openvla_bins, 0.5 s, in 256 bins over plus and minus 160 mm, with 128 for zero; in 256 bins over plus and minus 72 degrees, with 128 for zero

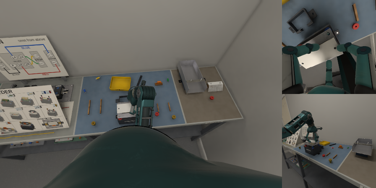R -23 72 764, -1 53 85, 59 69 -42, 55, tips 0 -37 145, 28 16 144, -33 19 146. Base. Camera 1688, 0 -52 -86

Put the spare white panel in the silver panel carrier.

128 131 133 128 128 128 69 128 128 128 128 128 128 128 128 128 128 128 128
